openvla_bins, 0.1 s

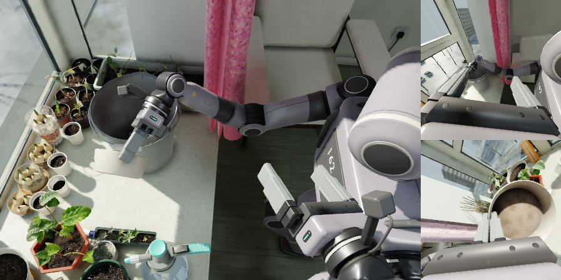R -202 40 771, -51 85 -16, -36 -4 93, 6. L 130 55 499, -31 -62 72, 90 6 43, 94. Camera 1060, 3 -56 -83

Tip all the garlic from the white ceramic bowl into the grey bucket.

139 141 138 146 109 126 1 128 128 128 128 128 128 255
